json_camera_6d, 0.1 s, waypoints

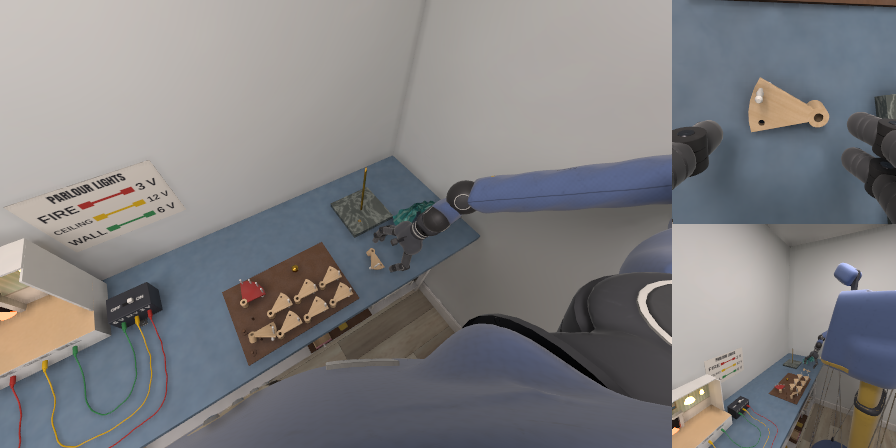R 185 106 961, -39 46 80, -35 -88 33, 95, tips 0 -60 177, 15 58 178, -15 58 178. Base. Head -14 54. Camera 934, 0 -58 -81
{"arm": {"position": [0.185, 0.106, 0.961], "rotation": [-0.851, 0.146, -0.505, -0.348, -0.876, 0.333], "gripper": 0.095, "thumb": [0.000, -0.060, 0.177], "index": [0.015, 0.058, 0.178], "middle": [-0.015, 0.058, 0.178]}, "base": [0.000, 0.000, 0.000], "head": [-0.251, 0.948]}

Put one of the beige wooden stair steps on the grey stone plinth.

{"arm": {"position": [0.179, 0.101, 0.972], "rotation": [-0.879, -0.080, -0.471, -0.198, -0.837, 0.511], "gripper": 0.096, "thumb": [0.000, -0.060, 0.177], "index": [0.015, 0.059, 0.178], "middle": [-0.015, 0.059, 0.179]}, "base": [0.000, 0.000, 0.000], "head": [-0.245, 0.945]}
